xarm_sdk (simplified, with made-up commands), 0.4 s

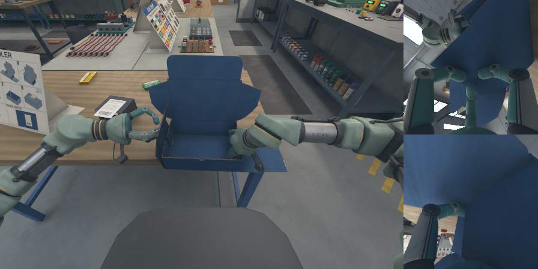R 505 -120 7, 50 16 -85, 2 98 20, 0, tips 0 -11 130, 3 4 132, -7 4 132. L 482 130 129, 20 -97 -13, 15 16 -97, 23, tips 0 23 131, 16 -9 128, -15 -9 128. Base. Head 0 46. Camera 103 1 491, 69 0 -72, 0 -100 0
right.set_servo_cartesian([504.9, -120.1, 6.7, 167.1, 29.0, 172.7])
right.set_gripper_position(0)
right.move_thumb(0.0, -10.6, 130.1)
right.move_index(3.2, 4.3, 132.0)
right.move_middle(-6.6, 4.4, 132.4)
left.set_servo_cartesian([481.7, 129.8, 128.8, -97.6, 10.4, -169.7])
left.set_gripper_position(140)
left.move_thumb(0.0, 23.4, 131.1)
left.move_index(15.8, -8.9, 127.6)
left.move_middle(-15.2, -8.7, 127.9)
base.move(0.0, 0.0, 0.0)
head.move(0.1, 46.0)

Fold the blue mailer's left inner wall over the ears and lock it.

right.set_servo_cartesian([505.2, -119.7, -5.3, 167.2, 30.3, 172.3])
right.set_gripper_position(30)
right.move_thumb(0.0, 1.8, 122.2)
right.move_index(-13.0, -7.7, 114.0)
right.move_middle(11.8, -6.7, 114.5)
left.set_servo_cartesian([490.8, 111.2, 91.3, -117.6, 4.8, -173.4])
left.set_gripper_position(325)
left.move_thumb(0.0, 32.5, 133.1)
left.move_index(35.4, -20.4, 133.7)
left.move_middle(-27.1, -15.4, 133.2)
